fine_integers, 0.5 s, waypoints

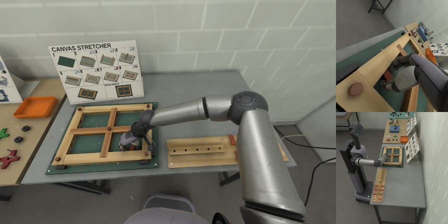R 326 192 21, -4 -1 -100, -27 96 0, 31, tips 12 18 105, 19 62 105, 5 61 105, -8 34 54. Base. Head 7 53. Camera 126 8 581, 59 7 -80, 12 -99 0
32562,19167,2086,4158,-30765,44,3102,1211,1789,10473,1944,6231,10484,529,6070,10505,-832,3388,5369,0,0,0,1155,9302

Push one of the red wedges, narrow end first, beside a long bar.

32562,19167,6086,4225,-30760,76,3278,1225,1761,10475,2156,6374,10561,558,6074,10481,-832,3388,5569,-7,17,2,1152,9302
